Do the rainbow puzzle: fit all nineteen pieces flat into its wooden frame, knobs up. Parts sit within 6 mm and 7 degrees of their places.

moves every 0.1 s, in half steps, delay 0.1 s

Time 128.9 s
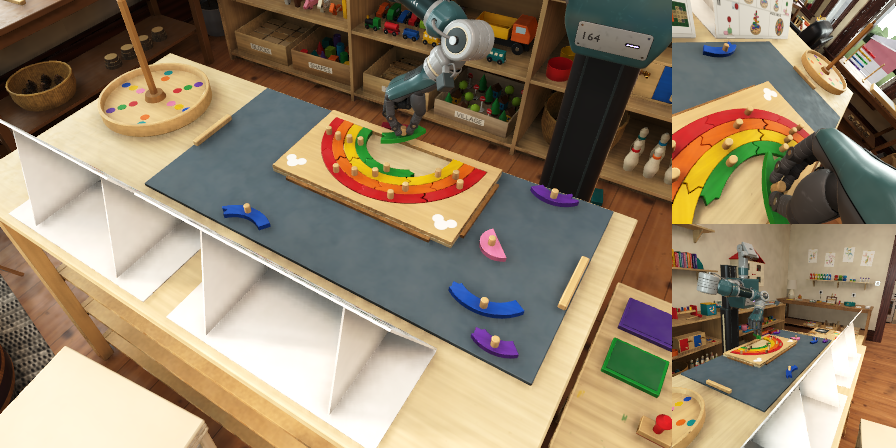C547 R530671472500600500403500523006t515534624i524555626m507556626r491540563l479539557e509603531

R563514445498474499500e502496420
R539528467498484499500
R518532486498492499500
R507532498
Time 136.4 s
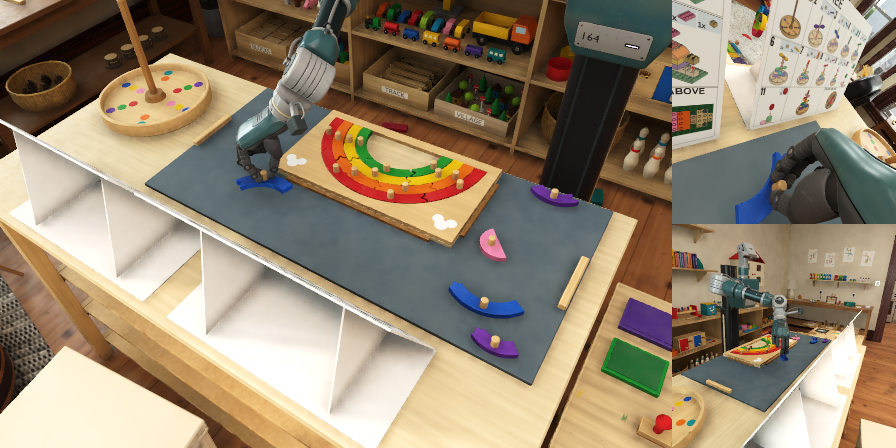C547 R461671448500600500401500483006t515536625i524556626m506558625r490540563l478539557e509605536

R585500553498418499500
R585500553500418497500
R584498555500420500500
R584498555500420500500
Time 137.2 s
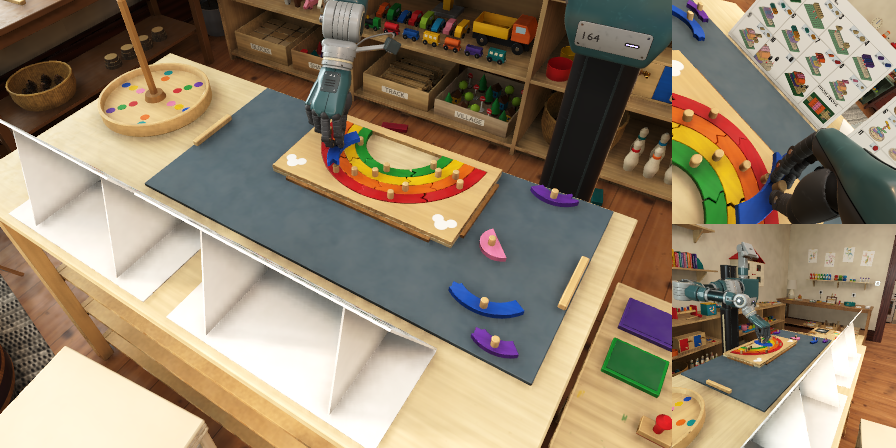C547 R496671472500600500480500402006t515536625i524556626m506558625r490540563l478539557e523617576

R573502546501428498500e524518528
R555514533500446497500
R535526521500466497500
R518522513501484498500
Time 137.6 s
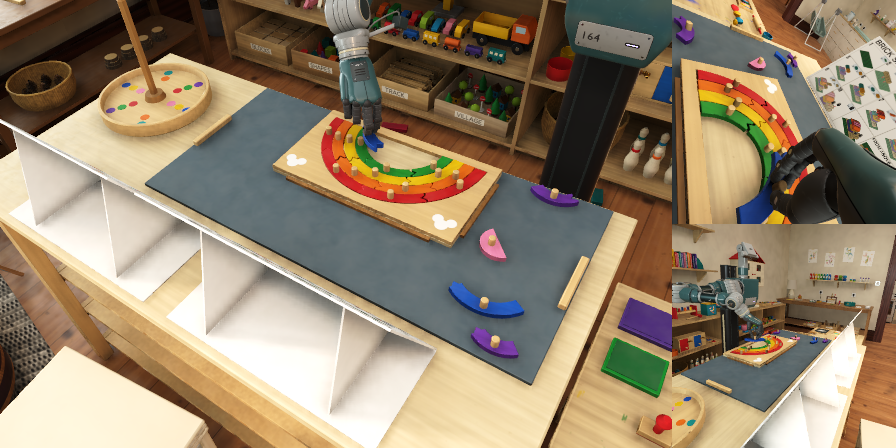C547 R510673481500600500526500403006t514535624i524556626m506558625r490541562l478539557e526619581

hold
hold
hold
R500510500502500497500
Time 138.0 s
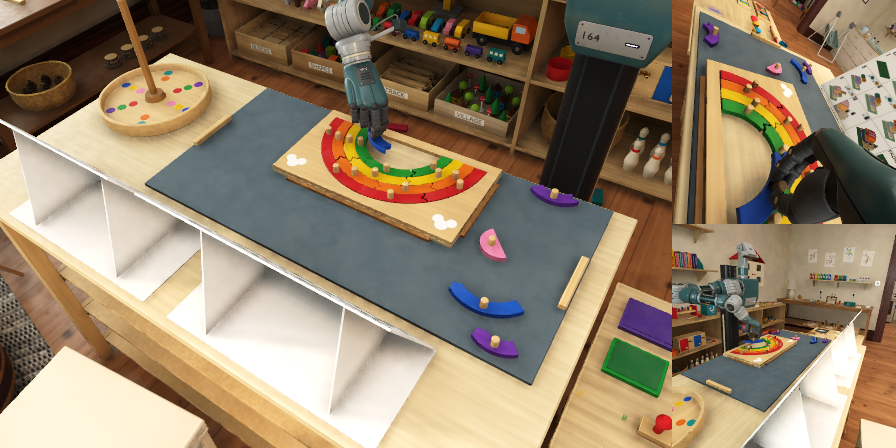C547 R511675482501600500530500405006t514535624i524556626m506558625r490541562l478539557e527619581

R498520499502500494500
R500524500
R503522500
R503520500
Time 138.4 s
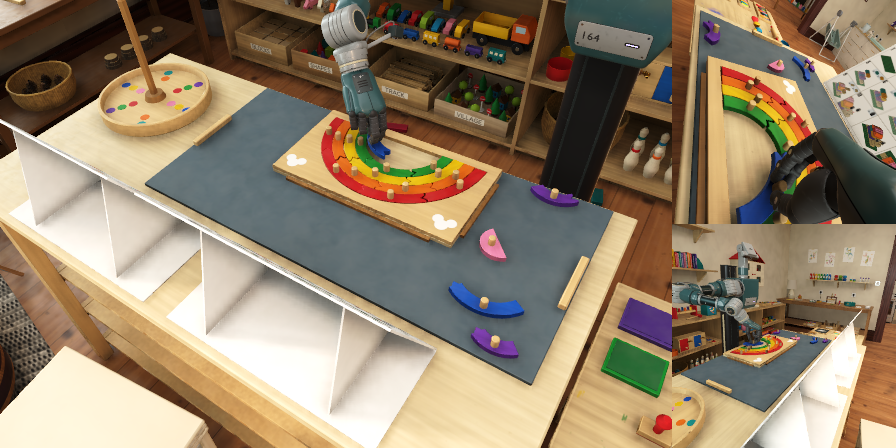C547 R510680482504600501530500405006t514535624i524556626m506558625r490541562l478539557e525619579

R502520501
R502516501500502500500
R502510501t501503499
R500502503500504500500
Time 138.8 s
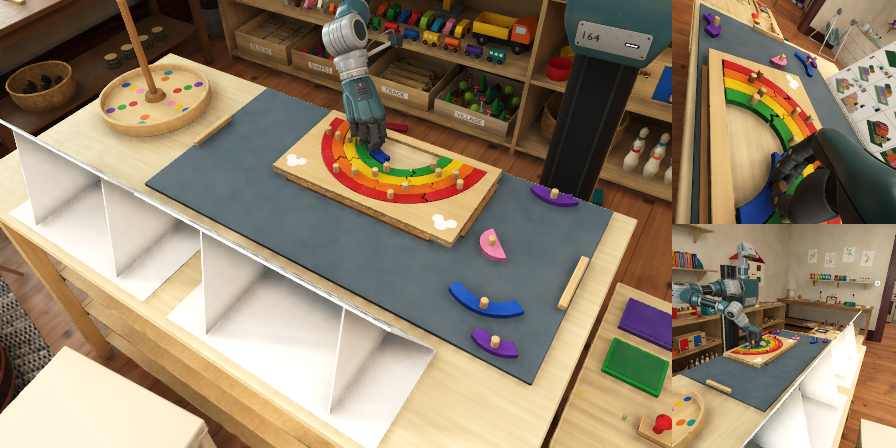C547 R510684482504600501529500404006t514535624i524556626m506558625r490541562l478539557e525618579

R499500504500506500500
R499498504499506502500
R500498503
R503498502500502500500
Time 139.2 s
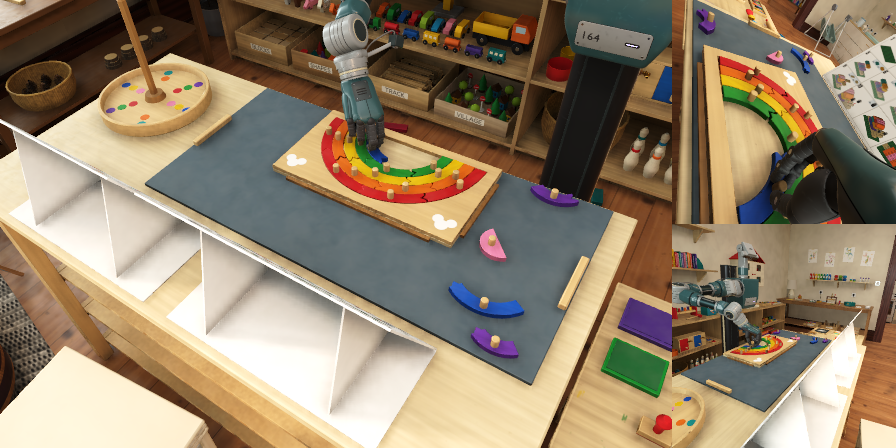C547 R510684482504600501525500403006t514535624i524556626m506558625r490541562l478539557e526619580

R502500501
hold
R503500500
hold
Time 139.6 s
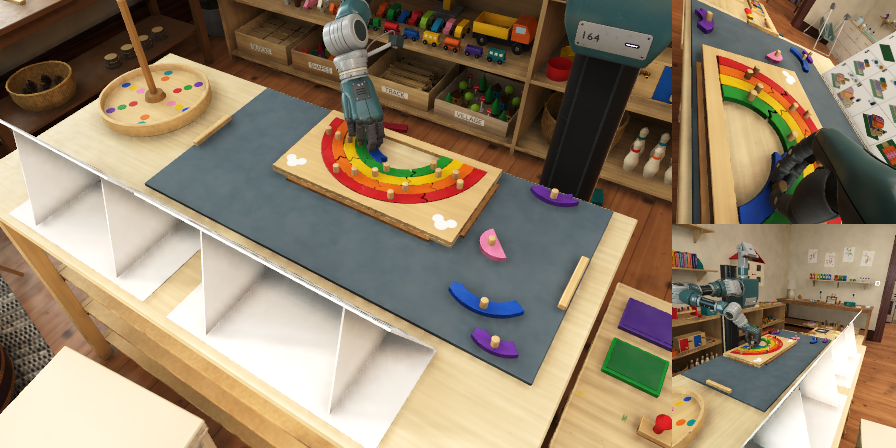C547 R509684483504600501525500403006t514535624i524556626m506558625r490541562l478539557e526619580

hold
Rm500499500
R503500500t500501500i500499500m500499500
Rt500499500i500501500m500501500
Rt500499500i500502500m500502500
R502494501t500498500i500503500m500503500
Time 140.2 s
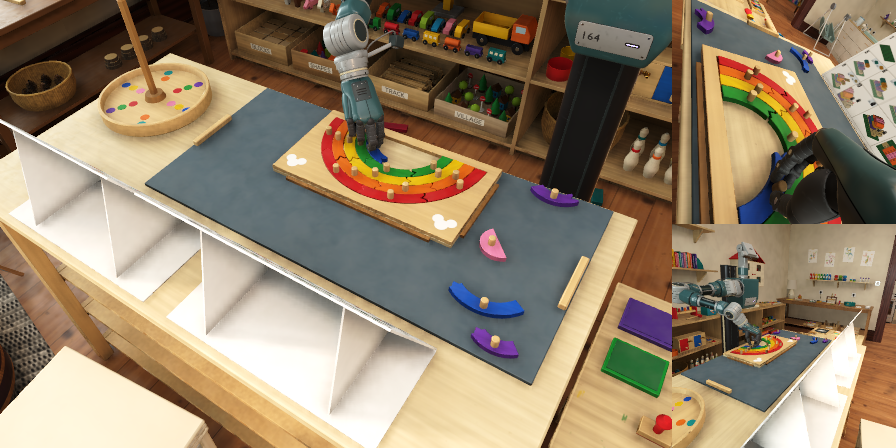C547 R510684482504600501525500403007t514535624i524556626m506558625r490541562l478539557e526619580

R502484501t500497500i500503500m500503500
R504468501t500494500i500507500m500506500r500500501
R504458498t501496500m500504500r500500502l500500502
R508462486502502501500
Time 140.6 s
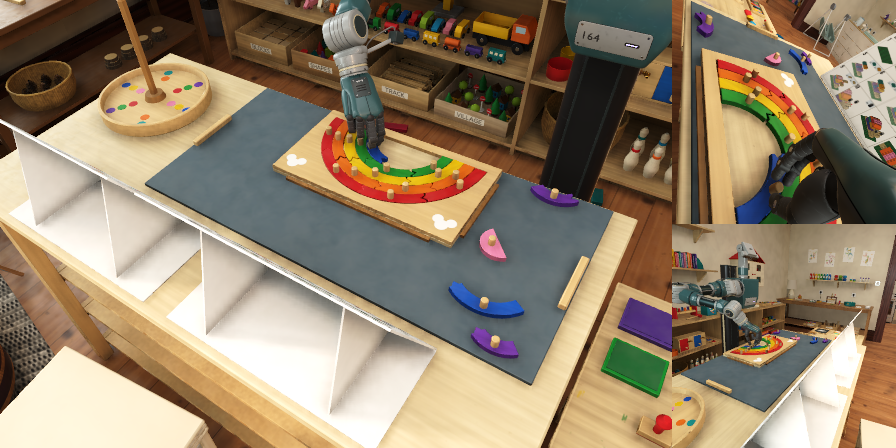C547 R510680483504600501525500403017t514530624i524562626m506563625r490541563l478539557e527619581

R515474469502504501500r500500502
R525484439500506500500l501500501
R535490412500508500500r500500501l501500501
R544494393499508502500r500499501
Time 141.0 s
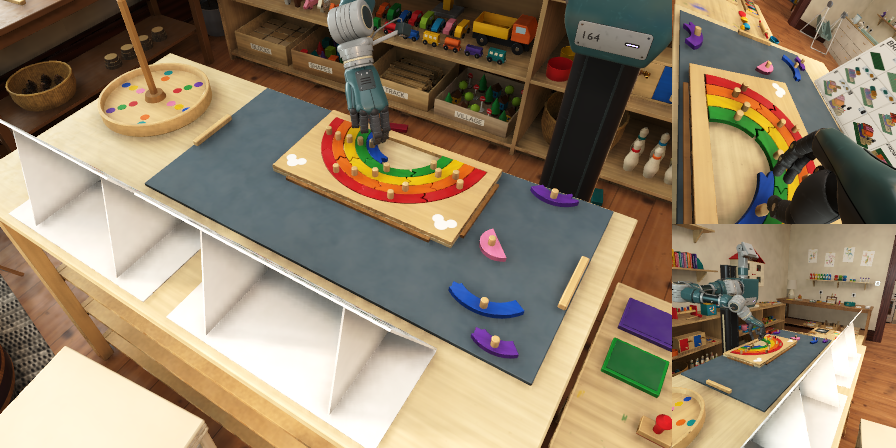C547 R513675473504600501521500402020t515529624i524565626m506564625r490541565l479539559e521615572

R547498386499508502500e453466405
R547498386499510502500e457460396
R547498386499510502500e465462382
R549498387499510502500e475466379
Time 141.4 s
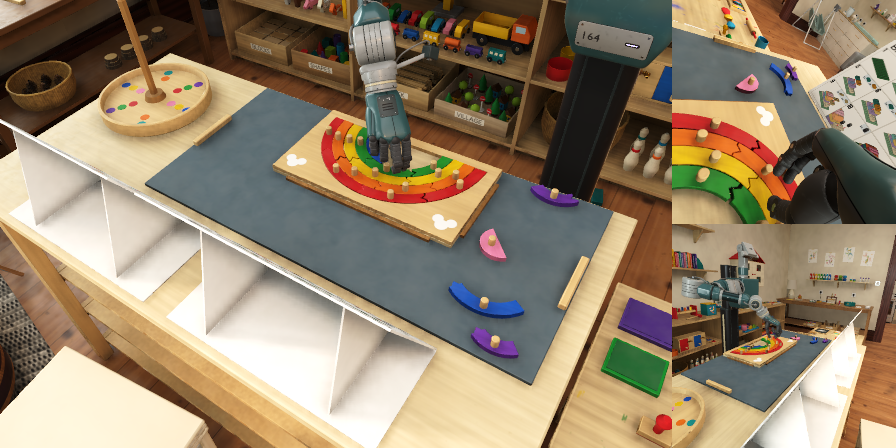C547 R523674449503600501515501401020t515529624i524565626m506564625r490540566l479539559e511607548

R547498386499512502500
R547498386499512502500
R547498386499510502500
R547498386499510502500e514486376
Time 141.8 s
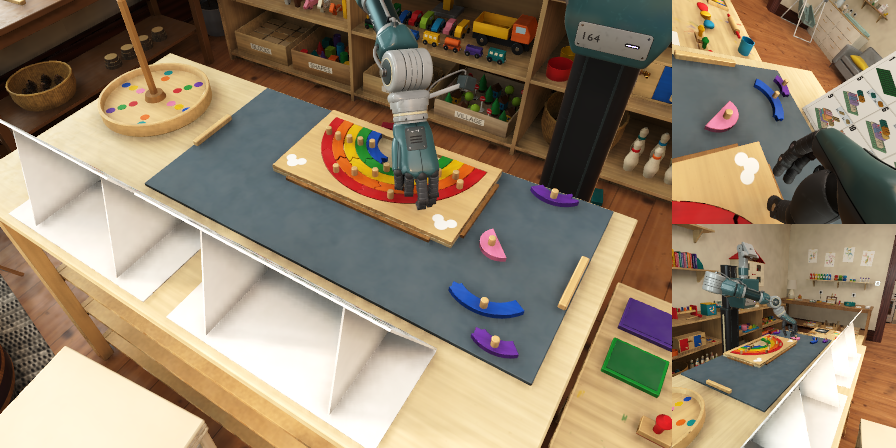C547 R532674427502600501508501400020t515529624i524565626m506564625r490540566l479539559e509603527

R547498386499510502500e524488376
R547498386499510502500e533496382
R546498387499510502500e540506385
R544502393499510502500e546510395
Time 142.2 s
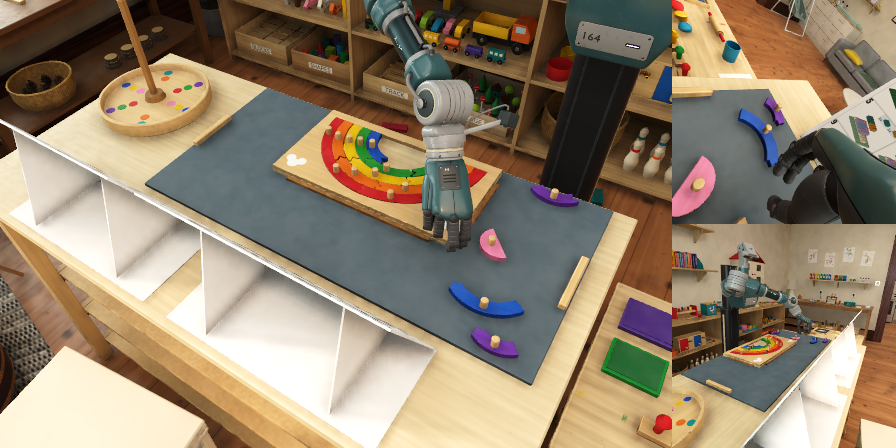C547 R543675398501600501500501400020t515529624i524565626m506564625r490540566l479539559e517601494

R540508405499510502500e548510409
R528522431499508502500
R515534459
R505526484499502502500
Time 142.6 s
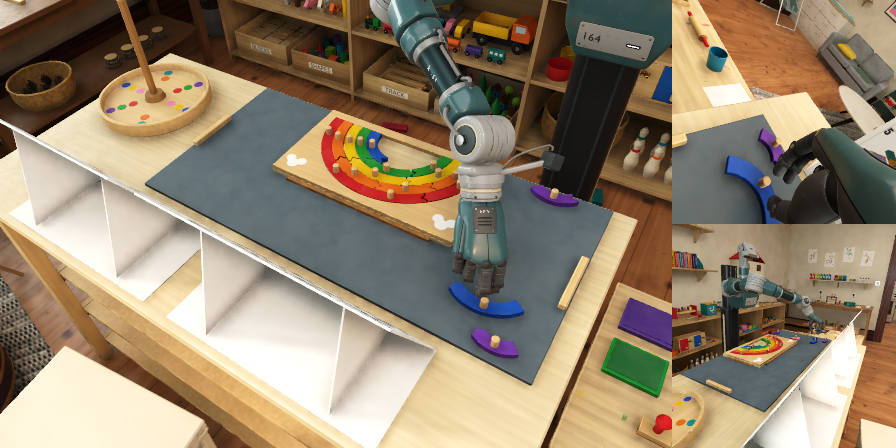C547 R551677381501600501494502400020t515529624i524565626m506564625r490540566l479539559e524603480

R502508497
hold
hold
R502510501
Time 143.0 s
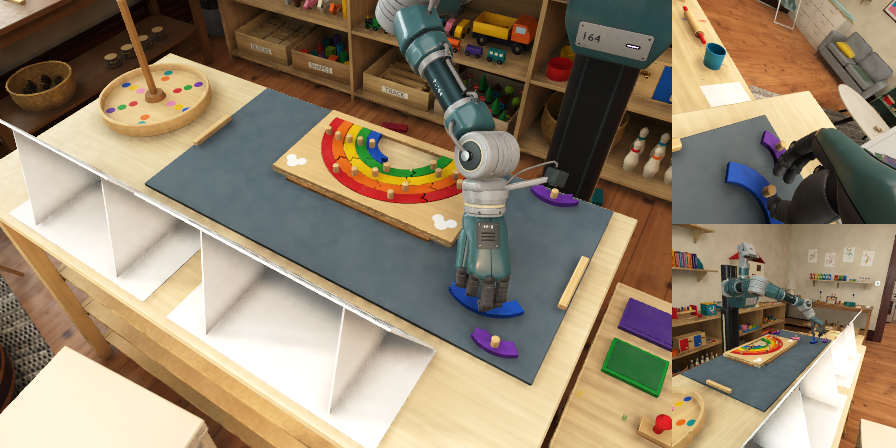C547 R551680379500600501493501400020t515529624i524565626m506564625r490540566l479539559e526605478

R502520501
R502526501
R502524501t500503500i500496500m500498500
R502516501t500505500i500494500m500495500
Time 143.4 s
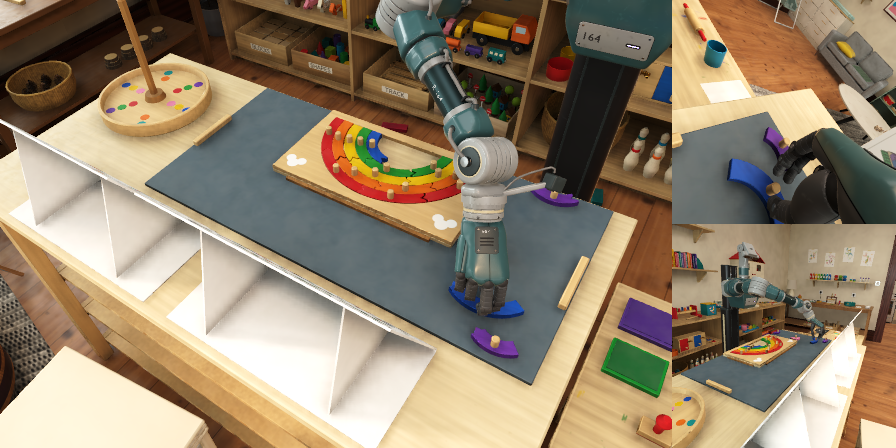C547 R551685379500600501493501400020t515529624i524565626m506564625r490540566l479539559e526608477

R502506501i500494500
Rt500504500i500493500m500495500
Rt500504500i500494500m500495500
Rt500504500i500496499m500495500
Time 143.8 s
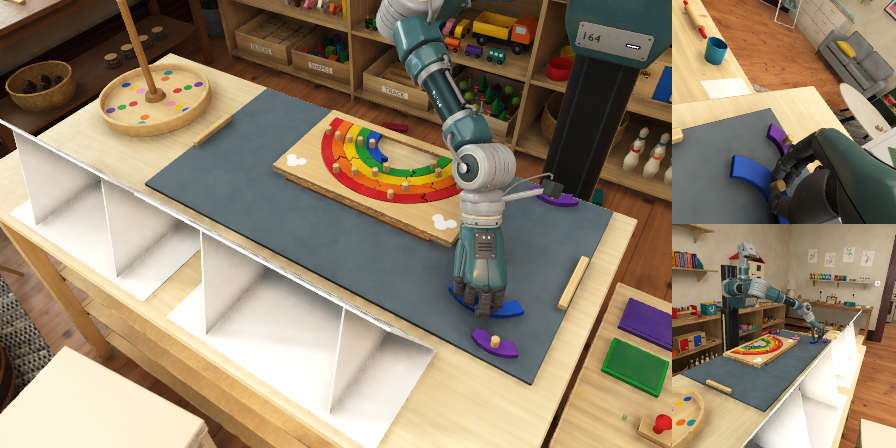C547 R551686379500600501493501400008t515534624i524557626m506558625r490540566l479539559e526608477

Rt500499500i499499499m500495500
Rt500502499i499497499m500499500
Rt501505498i499496499m500500499r500500499l500500499
Rr500501498l500500498
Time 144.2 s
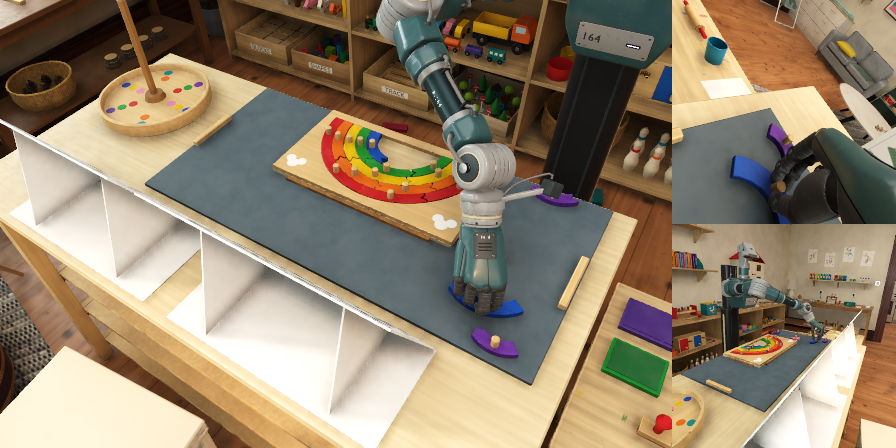C547 R551686379500600501493501400007t515534625i524556626m506555626r490540566l479539559e526608477

Rt500505499
Rm500499499r500501498
R504490501l500500499
R504476501
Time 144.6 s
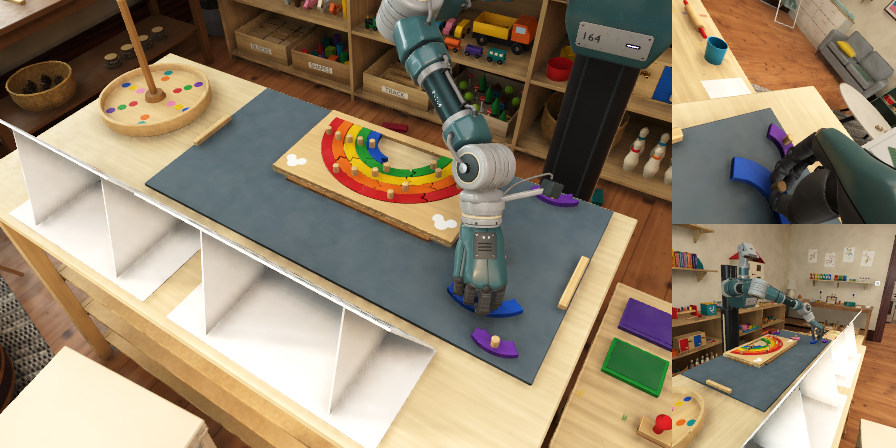C547 R551686379500600501493501400006t514535624i524555626m506556625r490541564l479539558e526609477

R503456500
R500444503e497468510
R500446517500496500500
R495458536500492500500
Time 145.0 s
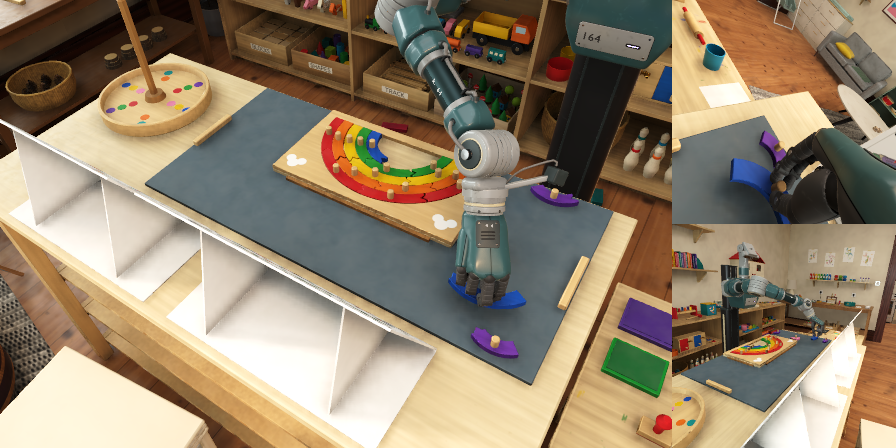C547 R551677380500600501494501400005t514535624i524555626m506556625r490541563l478539557e525602480

R487472568500488500500
R479482596500482500500
R476492617500478500500e451496610
R474498625501476498500e457500618
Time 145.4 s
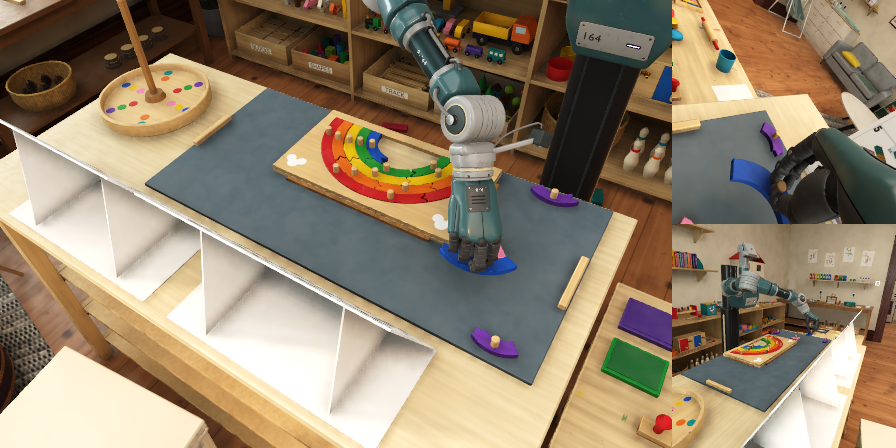C547 R547672393500600501503501400005t514535624i524555626m506556625r490541563l478539557e518600492

R475500628501474498500e466508624
R475500628501474498500
R474500630503476500500
R474500630503476500500
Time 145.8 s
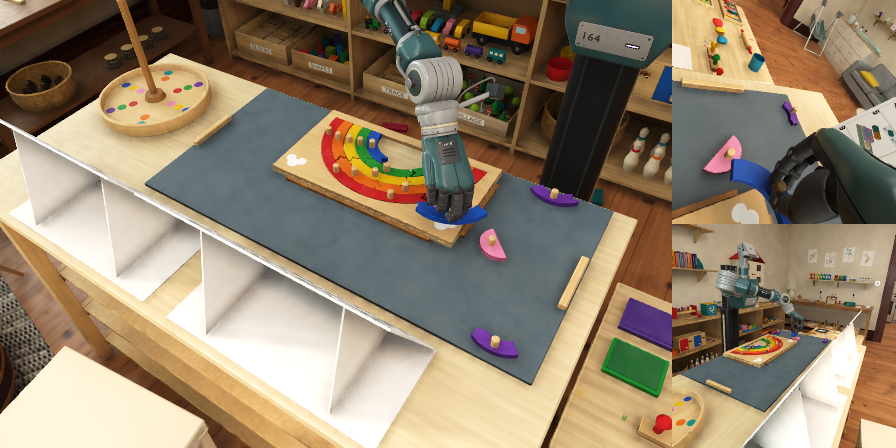C547 R540671424501600500523500403005t514535624i524555626m506556625r490541563l478539557e509603527

R474502630503474500500
R473502627501474498500
R475500621501476498500
R479504609503478500500
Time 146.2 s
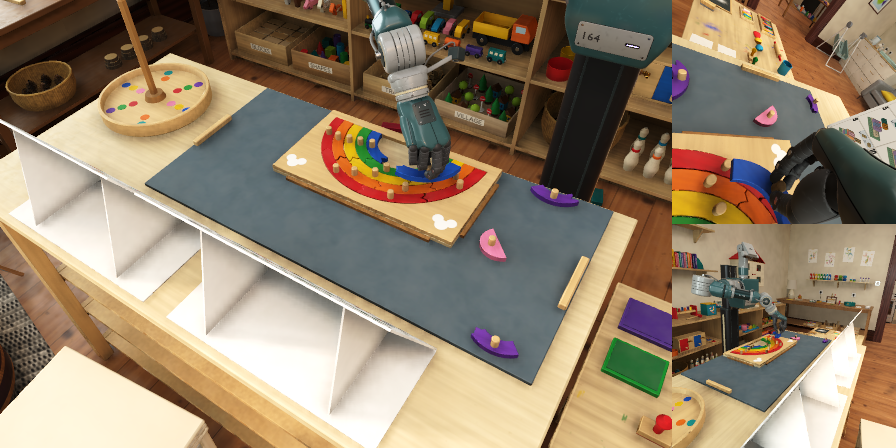C547 R534671451501600501540500408005t514535624i524555626m506556625r490541563l478539557e513610555

R485516581503484500500
R489528549503490500500
R496534522t502504499
R501532506
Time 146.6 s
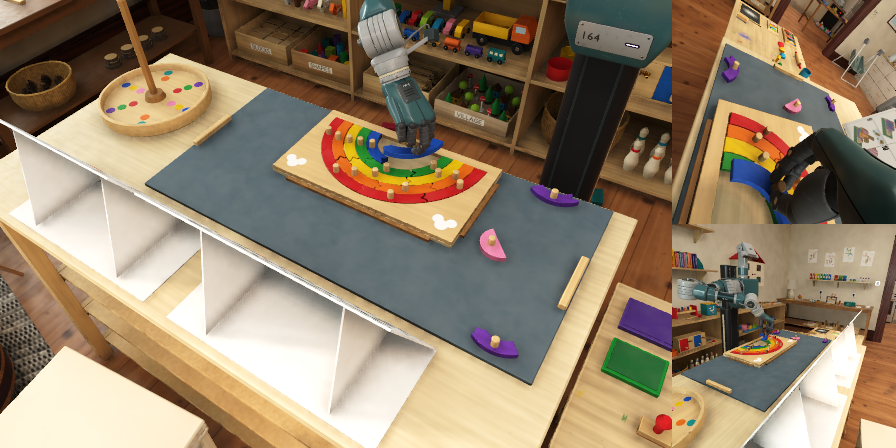C547 R530675466502600502549501413005t514535624i524555626m506556625r490541563l478539557e517614565

R502520501
hold
hold
hold
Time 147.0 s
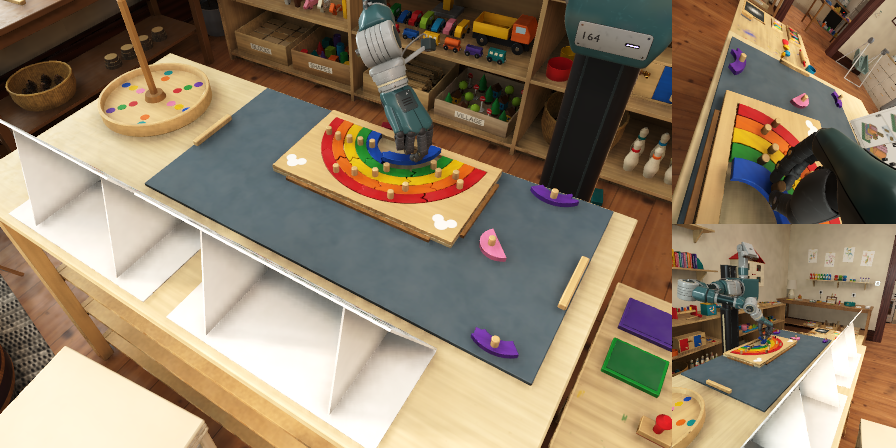C547 R530679466502600502549501413006t515535625i524555626m506556625r490541563l478539557e517614565

R503500500502502497500
R500504500506504495500
R500508500
R503510500
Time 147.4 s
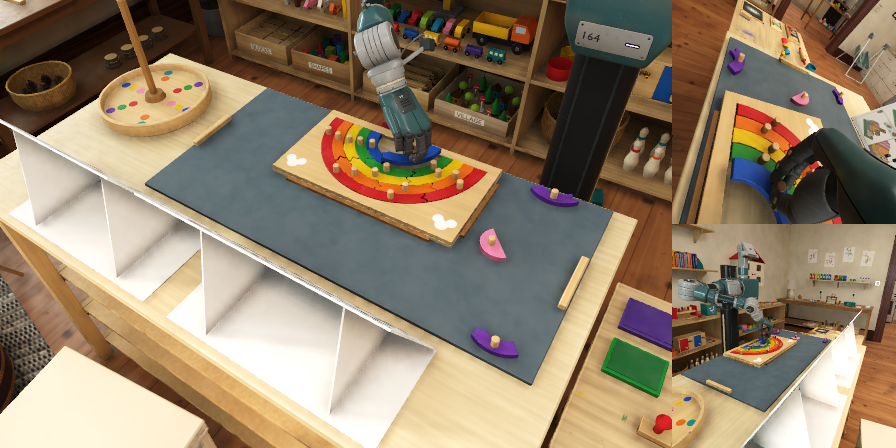C547 R530680466504600505548502412006t515535625i524555626m506556625r490541563l478539557e516614564

R504512501
R503514502
R502512501
R503510500
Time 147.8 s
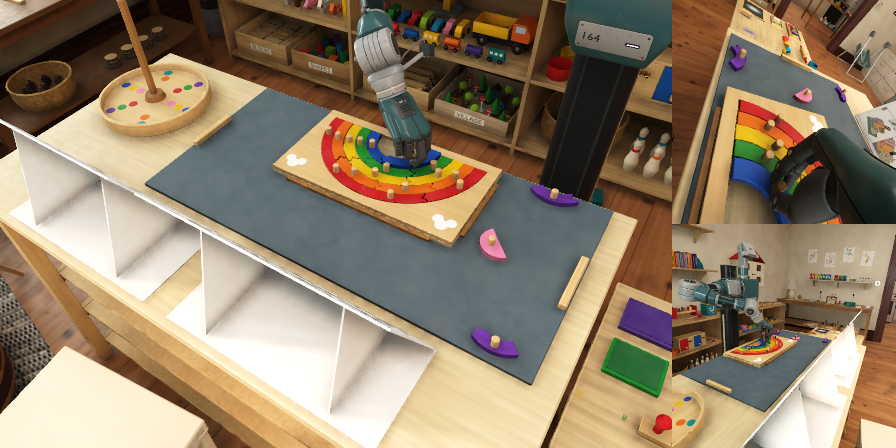C547 R530683467504600505548502412006t515535625i524555626m506556625r490541563l478539557e516614563

R504506498
hold
R504498498
R506500499
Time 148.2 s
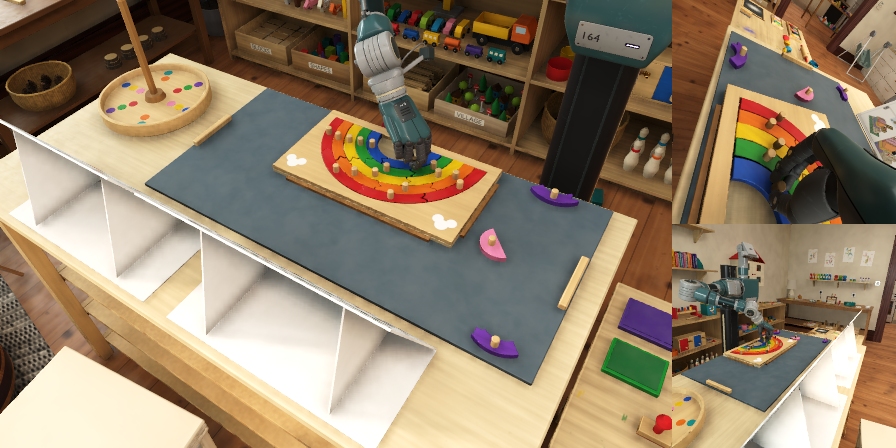C547 R530684466504600505548502412006t515535625i524555626m506556625r490541563l478539557e516614563

hold
hold
R502498501t500504499m500499500
hold
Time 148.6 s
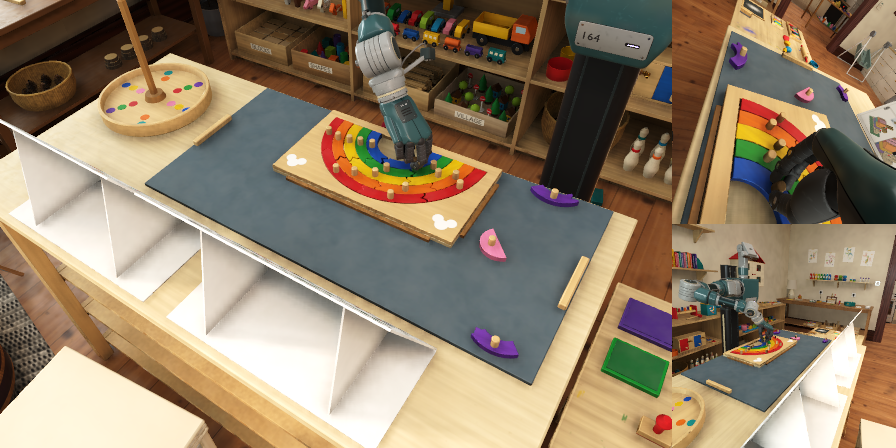C547 R531684466504600505548502412006t515535625i524555626m506556625r490541563l478539557e516614563

Rt500503499i500498499
R503500500t500501500i500499500m500499500
Rt500499500i500501500m500501500
Rt500499500i500501500m500502500
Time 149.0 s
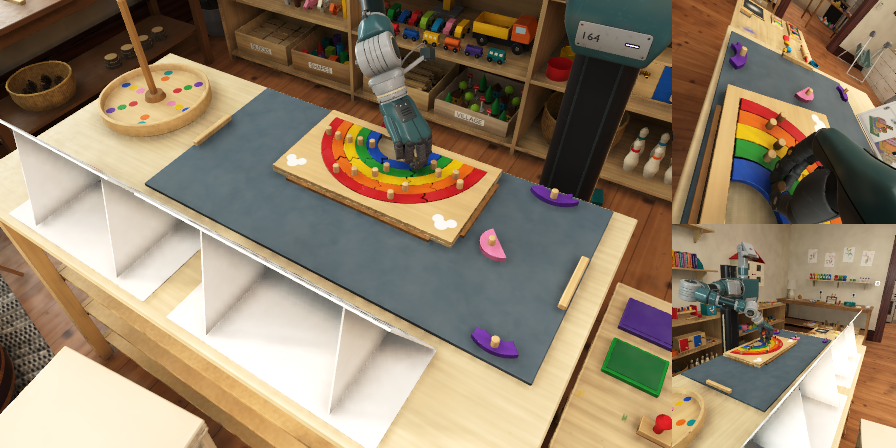C547 R531684466504600505548502412007t515534625i524556626m506556625r490541563l478539557e516614563

Rt500498500i500502500m500503500
R502492501t501497500i500503500m500503500
R502482501t501495500i500508500m500506500r500500501
R503468500t500496500i499508500r500500502l500500502
R504460498m500504500
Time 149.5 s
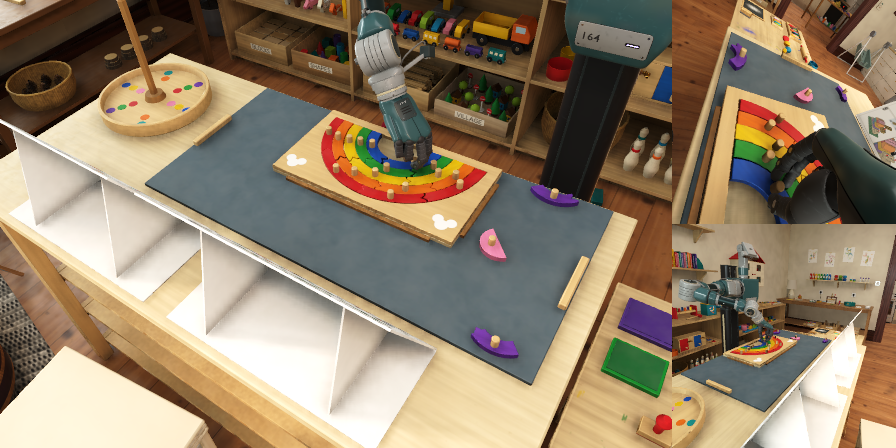C547 R530682466504600505548502412014t515531625i524560626m506561625r490541563l478539557e516614563

R506464485i500502500r500500502e497488490
R511474466500502500500r500499501l501500501e490482470
R516484428r500499501e474478431
R521490398499500502500e469474397
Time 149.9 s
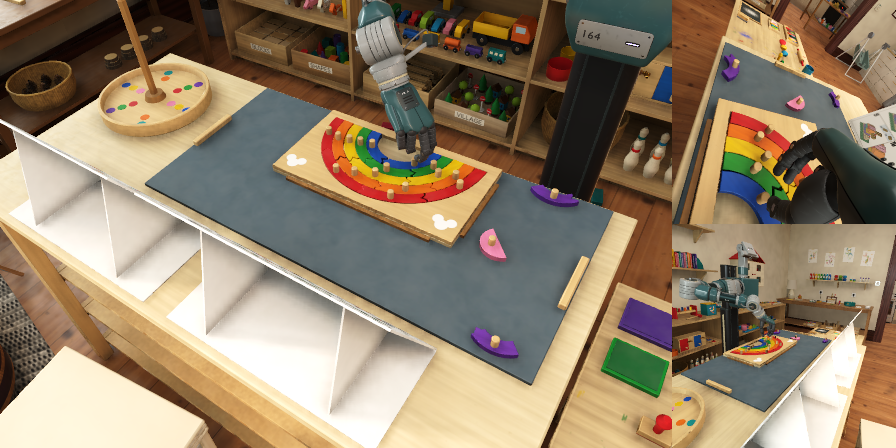C547 R531675463504600505547502412021t515528625i524565626m506564625r490541565l478539559e515612560

R526494377e472474377
R528496371496502502500e482478370
R530498368e493482368
R529498370496502502500e504490366
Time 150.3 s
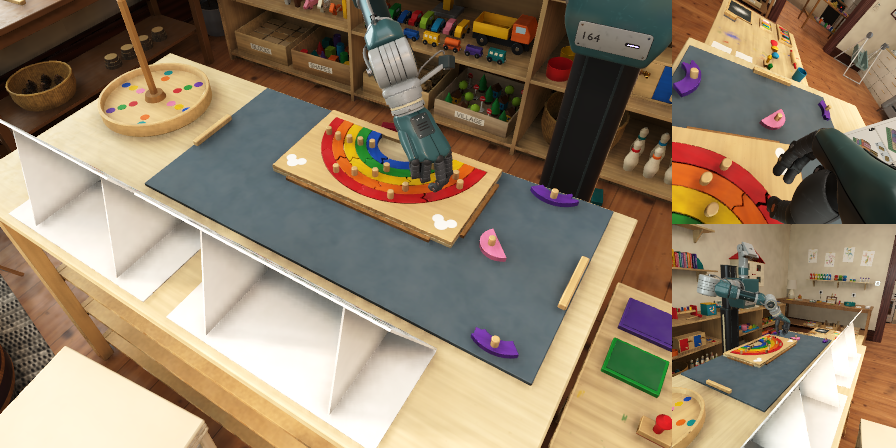C547 R537674434503600504547502412021t515528625i524565626m506564625r490540566l479539559e509605527

R529498370e515498369
R528500369496502502500e525502372
R529498367
R528498369498502503500
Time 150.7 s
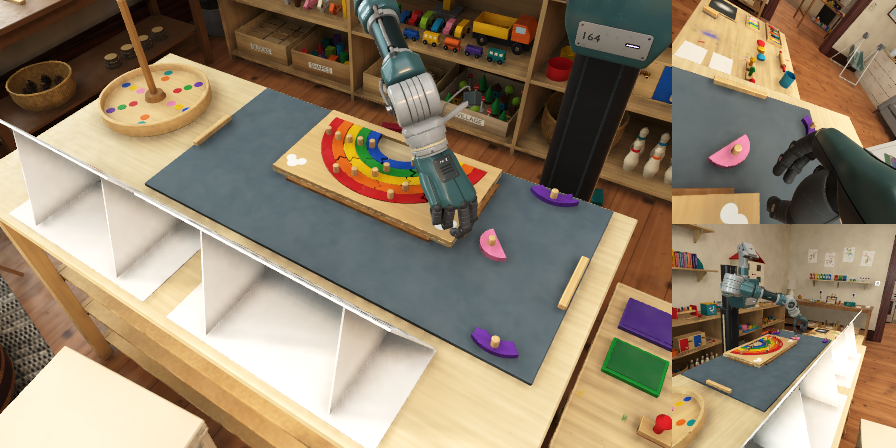C547 R543674405502600503546501411021t515528625i524565626m506564625r490540566l479539559e514605499

R528500369498502503500
R526500370496502502500e567526383
R526504377
R522508389498502503500
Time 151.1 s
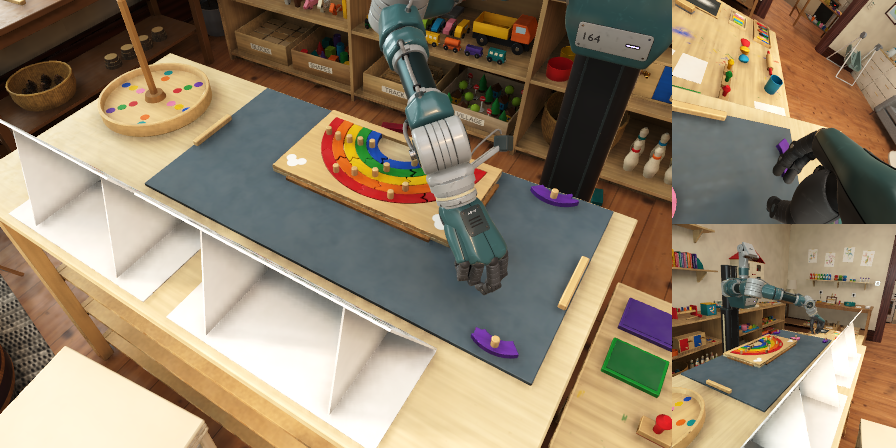C547 R549674376501600502545501411021t515528625i524565626m506564625r490540566l479539559e529610473

R516526422
R510536453
R501528481
hold
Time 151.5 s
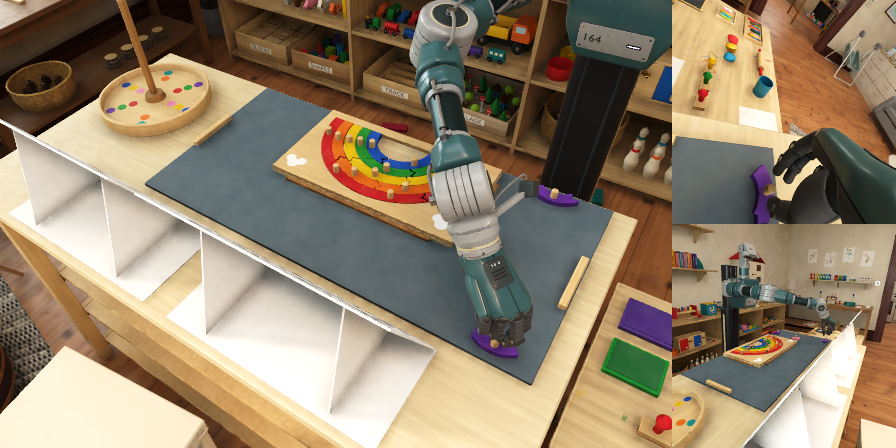C547 R552679361501600502545501411021t515528625i524565626m506564625r490540566l479539559e540617462

hold
hold
R502510501
R502520501
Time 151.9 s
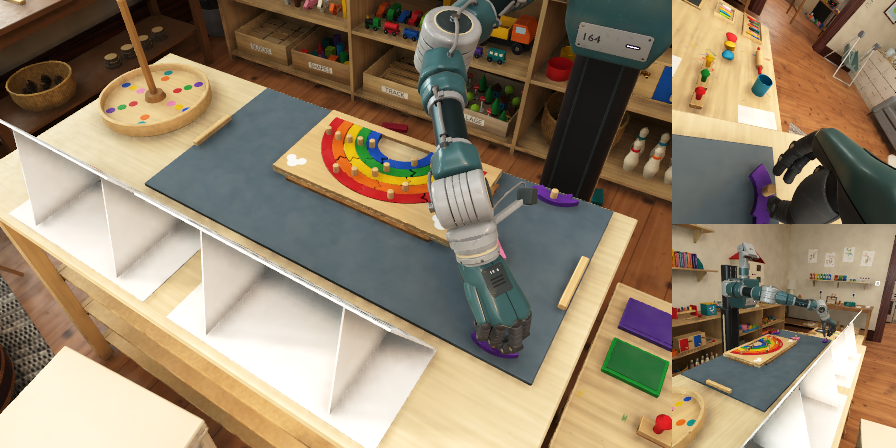C547 R552680361500600501545501410021t515528625i524565626m506564625r490540566l479539559e541618462

R503526502
R503522502t500504499i500496499m500498500
R504516501t500506499i500493499m500495500
R504508501t500505500i500494500
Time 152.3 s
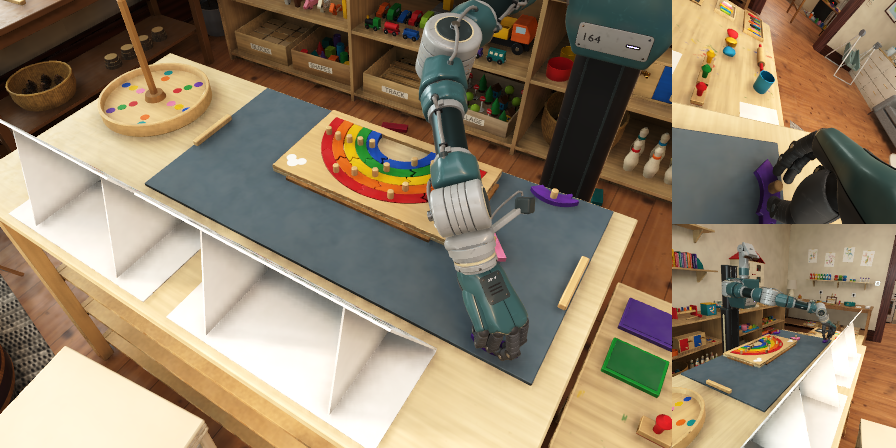C547 R552686361500600501544501410018t515530624i524563625m506563625r490540566l479539559e541622461

Rt500503500i500496500m500495500
Rt500503500i500495500m500495500
Rt500504500i500495500m500495500
Rt500504500m500495500
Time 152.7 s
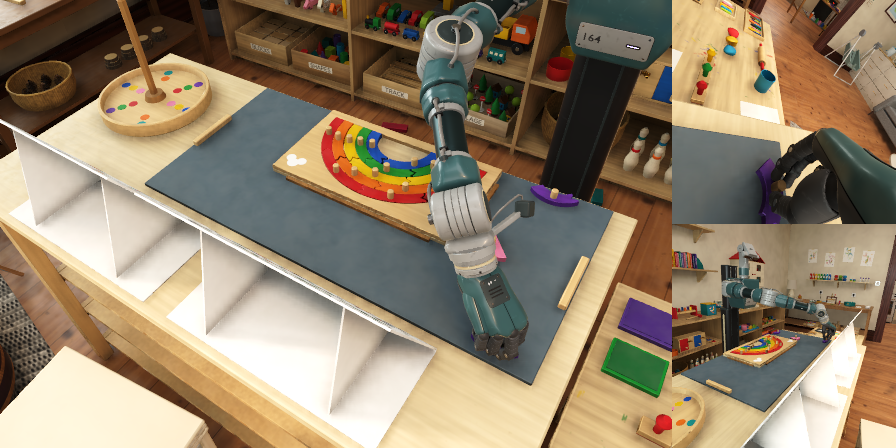C547 R552686361500600501545501410007t515534624i524557626m506557625r490540566l479539559e542622461

Rt500501500i499498500m500499500
Rt500503499i499498499m500499499r500500499l500500499
Rr500501498l500500498
hold
Rr500500498
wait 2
R503500502
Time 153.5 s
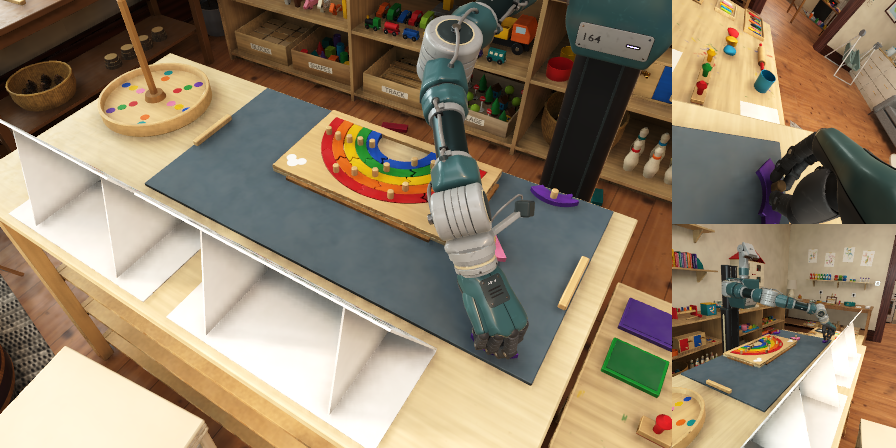C547 R552686361500600501544501410006t515535625i524556626m506556625r490540563l479539557e542622461

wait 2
R503490502
R503476502
R502456501e499470502
R502444504
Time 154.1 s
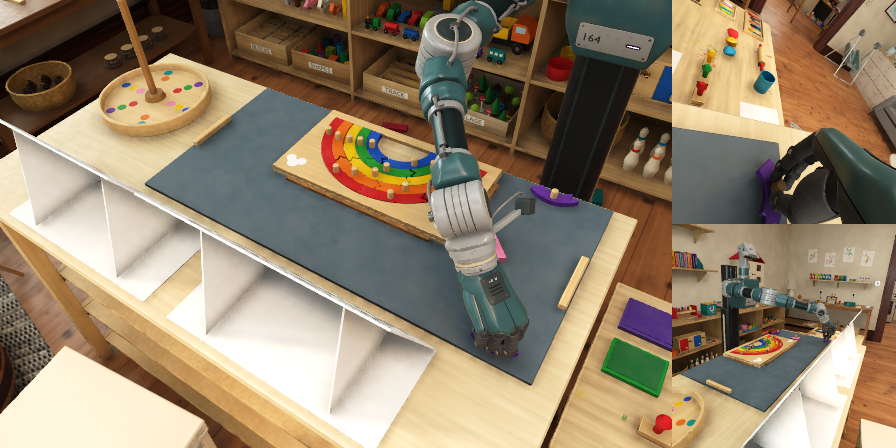C547 R552683361500600501545501410006t515535625i524556626m506556625r490540563l479539557e541618462

R500446517500498500500
R498460536500492500500
R491472566500486500500
R485482594500480500500
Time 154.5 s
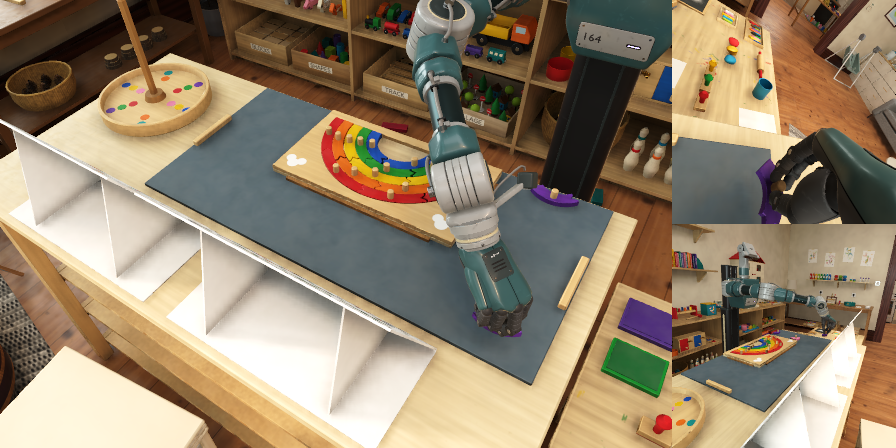C547 R552674364500600501547501412006t515535625i524556626m506556625r490540563l479539557e536613466

R480490615500476500500e427490592
R481496623500474500500e433496597
R482500626501474498500e442500602
R482500626501472498500e451508603
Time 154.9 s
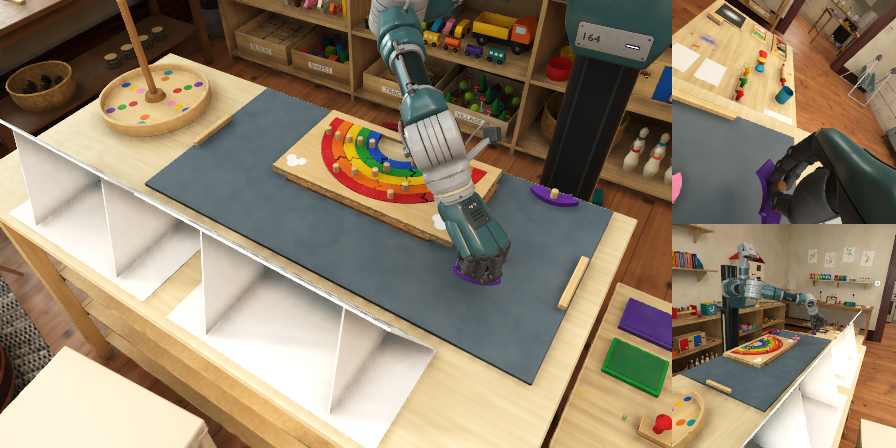C547 R546671391500600500563500422006t515535625i524556626m506556625r490540563l479539557e517609491

R479502626501472498500e461508600
R479502626501472498500
R480500627503472500500
R482500626502474501500
